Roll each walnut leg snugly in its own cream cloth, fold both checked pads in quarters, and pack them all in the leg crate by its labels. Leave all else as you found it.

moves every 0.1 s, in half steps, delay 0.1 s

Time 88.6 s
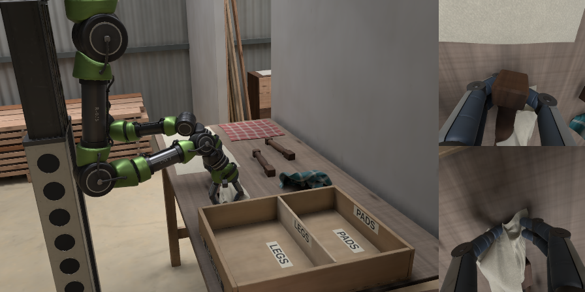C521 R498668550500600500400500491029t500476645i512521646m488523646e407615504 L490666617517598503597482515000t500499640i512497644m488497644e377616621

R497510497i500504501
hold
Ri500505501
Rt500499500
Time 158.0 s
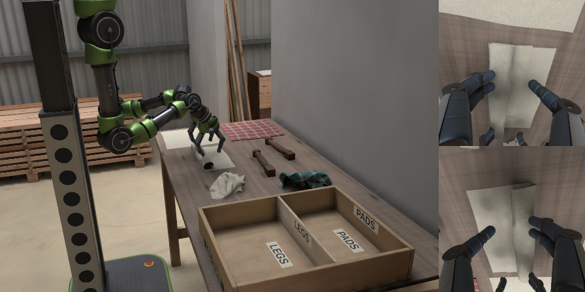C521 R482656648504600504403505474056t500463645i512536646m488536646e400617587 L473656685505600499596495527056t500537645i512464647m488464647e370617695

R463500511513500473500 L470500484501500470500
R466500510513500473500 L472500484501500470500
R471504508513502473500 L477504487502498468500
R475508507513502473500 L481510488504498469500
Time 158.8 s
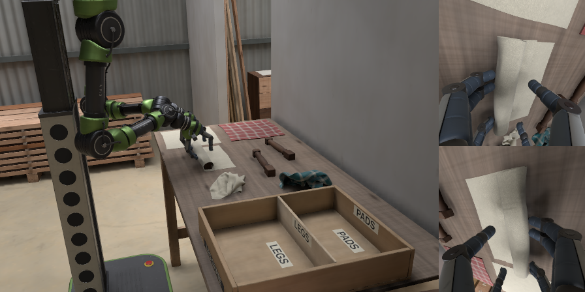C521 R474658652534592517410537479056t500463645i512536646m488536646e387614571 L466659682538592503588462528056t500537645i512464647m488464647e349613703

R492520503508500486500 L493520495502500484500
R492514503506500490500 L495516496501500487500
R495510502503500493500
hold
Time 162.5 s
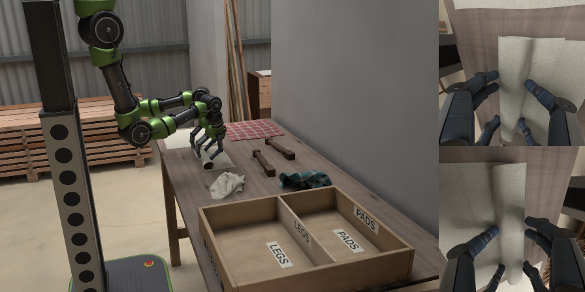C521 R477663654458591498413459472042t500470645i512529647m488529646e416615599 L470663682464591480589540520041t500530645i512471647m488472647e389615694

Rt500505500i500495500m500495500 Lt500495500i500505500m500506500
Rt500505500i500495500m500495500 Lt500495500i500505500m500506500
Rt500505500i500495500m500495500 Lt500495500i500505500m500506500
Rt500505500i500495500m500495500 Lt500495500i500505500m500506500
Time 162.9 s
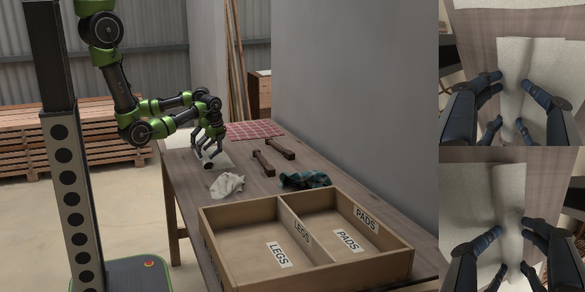C521 R477663654458591498413459472029t500476645i512523647m488523646e416615599 L470663682464591480590540520029t500523645i512477647m488479647e389615694

Rt500505500i500495500m500495500 Lt500495500i500505500m500506500
Rt500505500i500495500m500495500 Lt500495500i500505500m500506500
Rt500505500i500494500m500495500 Lt500495500i500506499m500507499
Rt500501499m500495500 Lt500494500i500507499m500508499
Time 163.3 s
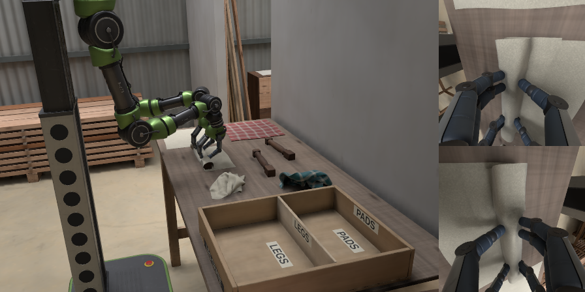C521 R477663654458591498413459472021t500480646i512520647m488517647e416615599 L470663682464591480589540520021t500519646i512480647m488483648e389615694

Rt500501499i500493499m500495500 Lt500499499i500507499m500504499
Ri500492499m500494500 Li500507499
Rt500501500i500496499m500493500 Lt500493498i500505498m500506498
Rm500496499 Lt500490497i500506497m500508497
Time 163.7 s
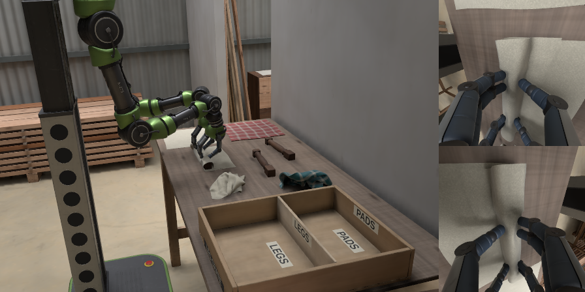C521 R477662653458591498413459472020t500480646i512518648m488515648e416615599 L470663682464591480589540520020t500520646i512482648m488484648e389615694

Rt500505499i500494498m500495498
Rt500507498i500492497m500493497
hold
R497504501
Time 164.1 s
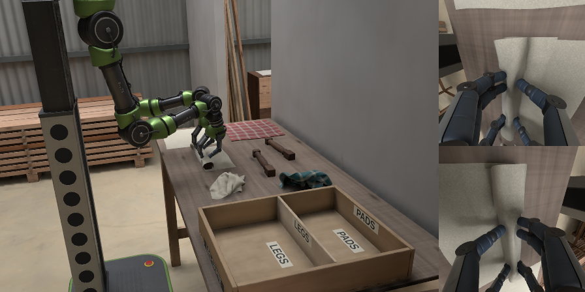C521 R477662654458591498413459472017t500481646i512517647m488514647e416615599 L470662682464591480590540520014t500515645i512483646m488485647e389615694

R497506501 L496508499i500505499
R496508500
R496510500 L494510498
R496512500 L494512498
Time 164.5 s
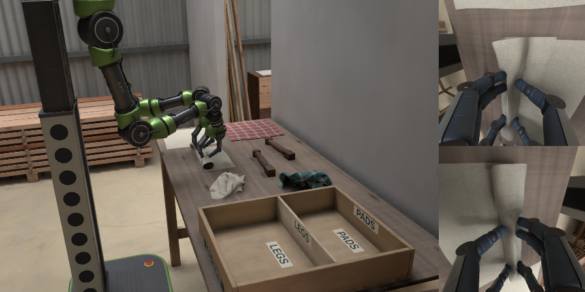C521 R477662654458591498413459472016t500482645i512516647m488513647e416615599 L470662682464591481590540520013t500514644i512483646m488485647e389615694

hold
R496514500 L494514498
hold
R496516500 L494516498
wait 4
R497508501t500502499i500493498m500494498 L494510498t500499500i500505499m500506498
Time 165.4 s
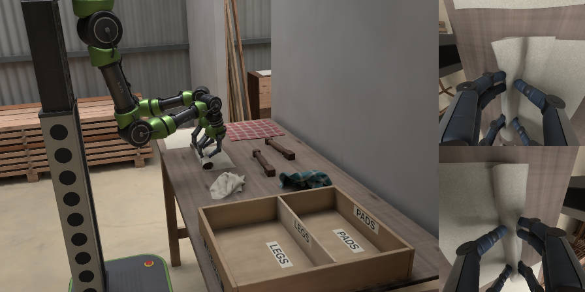C521 R477663654458591498413459472016t500483645i512518647m488515647e416615599 L470663682464591481590540520013t500513644i512482646m488484647e389615694

R497504501t500497500i500499499m500500499 L496504499t500505501i500500499m500500499
R497502501t500491501i500506500m500508500 L496502499t500512501i500494500m500492499
Rt500490502i500508500m500511500 Lt500514502i500492501m500490500
Rt500492501i500508500m500510500 Lt500511501i500492501m500490500
L496498499t500505500i500496500m500495500
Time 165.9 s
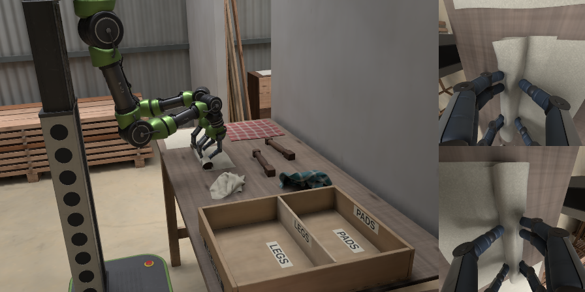C521 R478663654458591498413459472028t500477645i512522647m488521647e416615599 L470663682463591480589540520027t500523645i512478646m488479647e389615694

R494500498i500502500m500502500 L494502498
R496504499 L496506499
R496508499 L496508499
R498508499i500499500 L498508499
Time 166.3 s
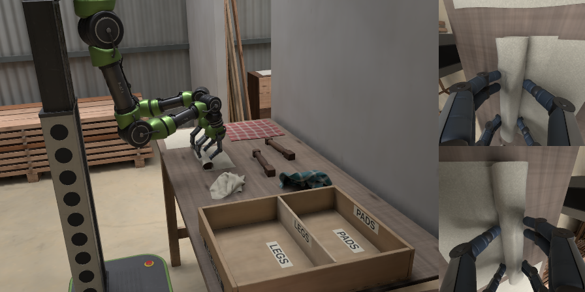C521 R477663654458591498413459472037t500473646i512527647m488527647e416615599 L470663682464591481590540520037t500527645i512474647m488474647e388615694

R498506499
R498504499
hold
L497500501
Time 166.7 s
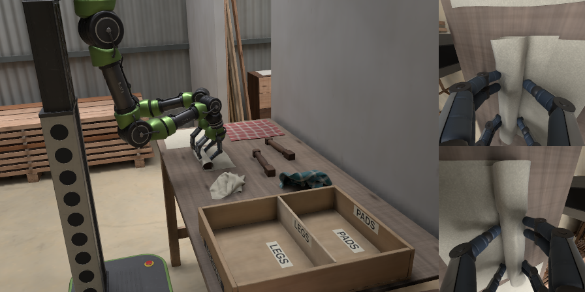C521 R477664654458591498413459472037t500473646i512526647m488527647e416615599 L470664682464591480589540520037t500527645i512474647m488474647e388615694

hold
hold
L498500499
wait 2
Rt500505500i500495500m500495500 Lt500497500i500504500m500504500
Ri500494500 Lt500496500i500505500m500505500
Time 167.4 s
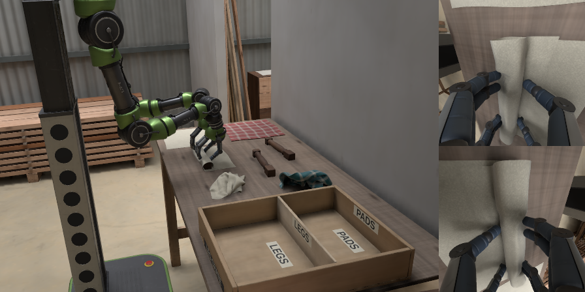C521 R477664654458591498413459472036t500473646i512526647m488526647e415615599 L470665682464591480589540520037t500527645i512474647m488474647e388615694

Rt500505500i500494500m500495500 Li500505500m500505500
Rt500505500i500494500m500495500 Lt500496500i500505500m500505500
Rt500505500i500493500m500495500 Lt500496500i500505500m500505500
Rt500506500m500494500 Li500505500m500505500
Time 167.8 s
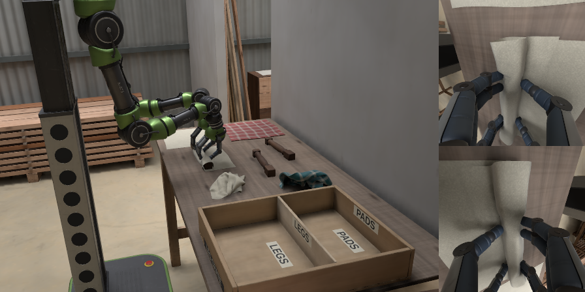C521 R477664654458591498413459472027t500477646i512522648m488521647e416615599 L470664682464591481589540520027t500523645i512478647m488479647e388615694

Rt500502499i500496498m500493499 Lt500496501i500506500m500506500
Rm500492499 Lt500495500i500507499m500507499
Rt500506498i500494498m500496498 Lt500499500i500504499m500508499
Rt500510498i500492498m500493498 Lt500495498i500505498m500505498
Rt500513496i500489497m500491497 Lt500492497i500508497m500508497
Rt500513496 Lt500488496i500510497m500510496
Li500511497
hold
hold
Lm500511497
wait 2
R496500499501500498500 L496500499501498498500
R494498498502500494500 L494498498502498494500
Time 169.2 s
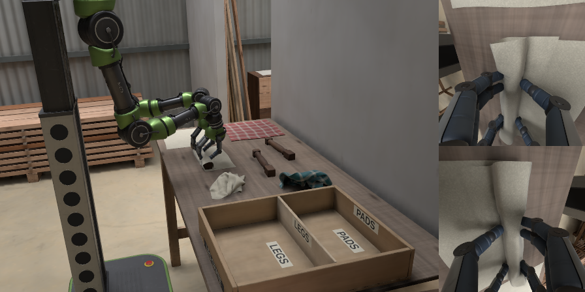C521 R477664654458591498413459472026t500478646i512521647m488521648e416615599 L470664682464591481590540520026t500522646i512479648m488480648e388615694

R493496497504502489500 L493498497504498489500
R488494497505502483500 L488496497505498483500
R484494496505502476500 L486494497508498475500
R483494495507502471500 L483494495507498471500
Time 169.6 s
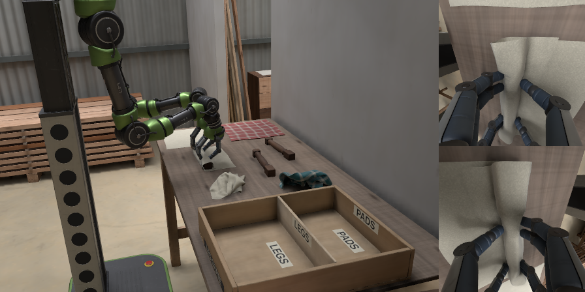C521 R477664654463593500411465472025t500478646i512521647m488520647e412616597 L469664682469593482591535522025t500522646i512479647m488480648e385616694

R481492494509504467500m500491497 L481494494509496467500
R481492494510504465500 L481492494510496465500
R481494494510504463500 L481494494510496463500
R479496494510504463500t500505499i500494499m500497499 L479496494510496463500t500495499i500505499m500505499
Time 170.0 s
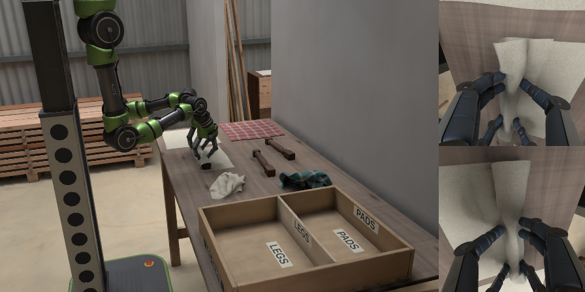C521 R474663653481598505405483473019t500481645i512518647m488516646e403617590 L467663681486598486595517525020t500520645i512482647m488483647e373617695

R479500494510504463500 L479500494510496463500i500503499m500503499
R479500494510504463500i500496499 L479500494510496463500i500503499
R481502494510502463500t500504499m500499500 L478500496511496461500t500496499m500503499
R481502494510502463500 L479500494511496461500
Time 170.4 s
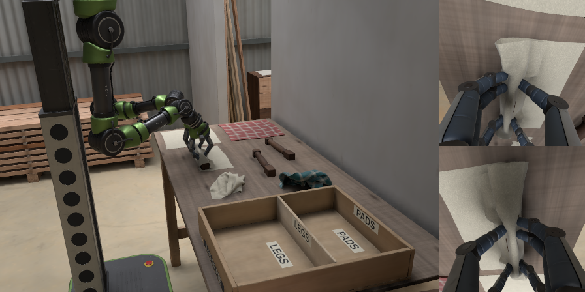C521 R472662652502599511403505475015t500483645i512515646m488514645e393616581 L465662680507599492596495527015t500517644i512485646m488486646e360616697

R481502494510504463500t500504499i500497499 L479500494511498461500
R479502494510504463500t500504499i500497499m500499500 L479502494510498463500
R480504496510504463500m500498500 L478504496509498462500t500496499i500502499m500502499
R480504496510504463500m500499500 L481504494509496462500t500496499i500503499m500503499
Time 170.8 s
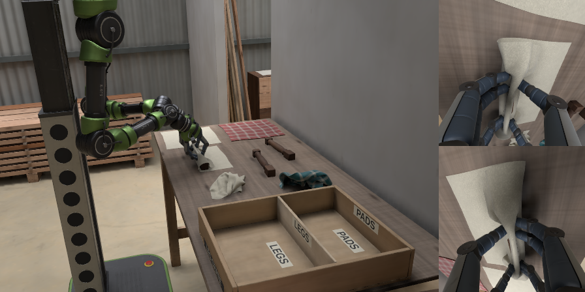C521 R469662651523596516406527478011t500485644i512513645m488513645e387614570 L462662680529596499592473528011t500515644i512487645m488488645e348613703

R480504496510504463500t500503499i500498500m500498500 L481504494510496463500t500495499i500503499m500503499
R481506494510502463500m500499500 L481506494510498463500t500498500i500501500m500501500
R483506495510502465500t500502500 L481506494510498463500
R484506496509502467500t500502500i500498500m500499500 L483508495510498465500t500498499i500501500m500501500
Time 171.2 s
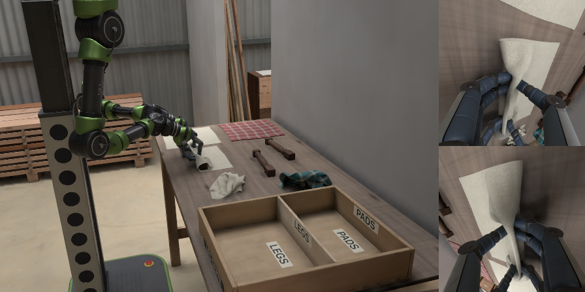C521 R467662651543588521414547482007t500487644i512511645m488511645e386612561 L460662679548588505584453528006t500513644i512489645m488490645e342610710

R486506497507504471500t500504499m500498499 L487506495508498469500t500497499
R489506500508502475500t500505498i500497499m500497499 L489506496506498474500t500496499i500502500m500502500
R492504499506502479500t500506498i500497499m500497499 L491504496504498480500t500495499i500502500m500502500
R494502500504502484500t500503499 L493502495504500484500
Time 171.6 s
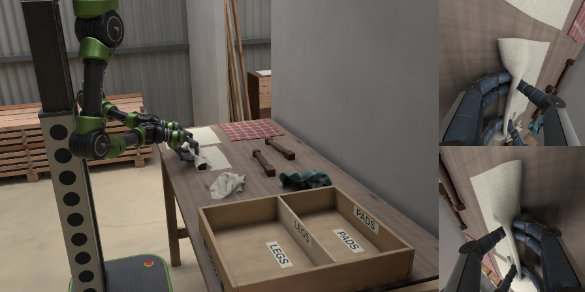C521 R465663650558578524423562486003t500489643i512509645m488510645e388610556 L457663678563577510573437527005t500512644i512490645m488491645e342609717

Rt500503500i500498500m500498500 Lt500496499i500503500m500503500
R498500499501500496500t500502500i500498500 L498500499t500497499m500503499
Rm500498500 Li500503499
Rt500503499i500497499m500497499 Lt500498499m500503499
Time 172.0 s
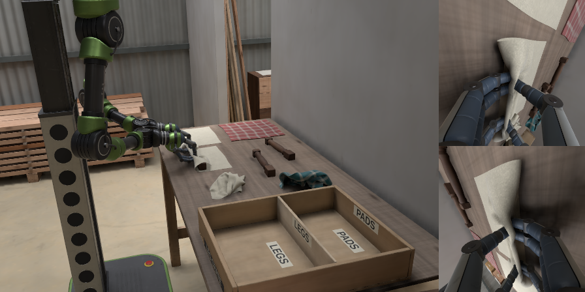C521 R464663650564573525427568488000t500493643i512507645m488508645e390610556 L457663678568573511569432525000t500508643i512493645m488494645e342609718

Lt500498500
Ri500497499
Li500501500
Lt500498499i500502500
R500502500 L502502501
Ri500497499 Lt500497499
R501502498 Lm500503499
L500502500
